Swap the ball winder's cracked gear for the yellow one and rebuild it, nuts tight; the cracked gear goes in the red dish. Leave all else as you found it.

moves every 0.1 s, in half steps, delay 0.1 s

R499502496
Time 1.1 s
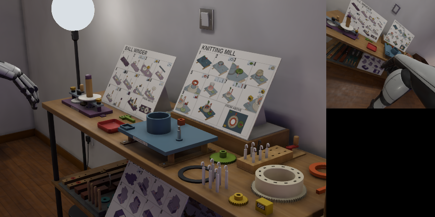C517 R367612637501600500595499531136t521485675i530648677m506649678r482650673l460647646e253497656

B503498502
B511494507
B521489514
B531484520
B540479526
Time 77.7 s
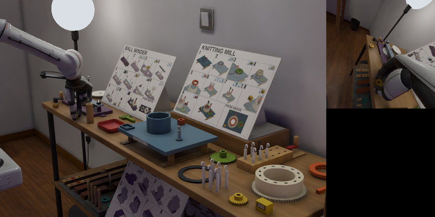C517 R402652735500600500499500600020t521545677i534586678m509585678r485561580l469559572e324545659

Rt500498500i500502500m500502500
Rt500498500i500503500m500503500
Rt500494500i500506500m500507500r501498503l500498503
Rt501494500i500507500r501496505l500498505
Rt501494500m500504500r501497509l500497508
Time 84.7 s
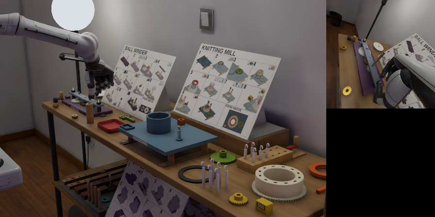C517 R425637746500600500519500598013t524542654i525589656m509562604r486557593l470555584e336546665

R512500505r500500501
R509500504499502498500t500500501
R507502502499502498500
R502504501
R500504500
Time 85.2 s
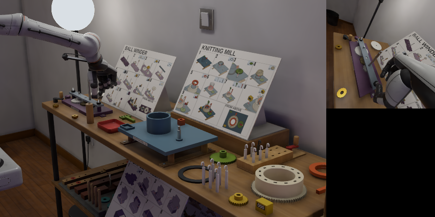C517 R428638748500600500521500598013t524542655i525591657m509562605r486557594l469556584e338546666

R499502498
hold
hold
hold
R499512498
R499526498500502500500
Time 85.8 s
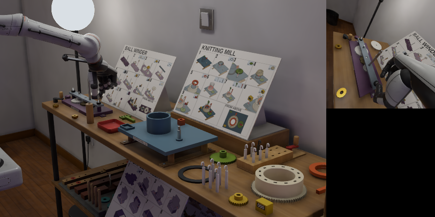C517 R428639747501600500521500598013t524542655i525591657m509562605r486557594l469556584e338546666

R499532498
R499528498
R498516499
hold
Ri499501500
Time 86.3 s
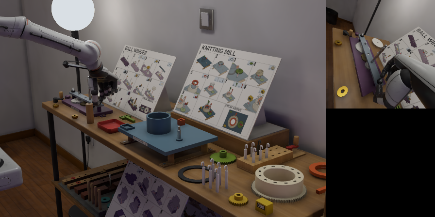C517 R428645747500600500522500598012t524542655i525590656m509562605r486557594l469556584e340546667

R499500498
hold
hold
Rt500503500i500498501
Rt500505500i500496501
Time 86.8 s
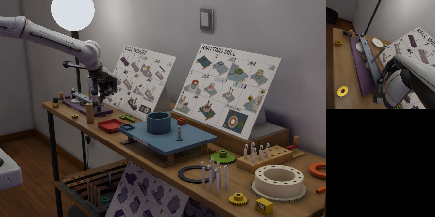C517 R428645747500600500522500598012t524543655i525591656m509562605r486557594l469556584e340546667

Rt500505500
Ri501495500
Rt500502500i501495500
Rt500497500i501495500
Rt500499500i500499500
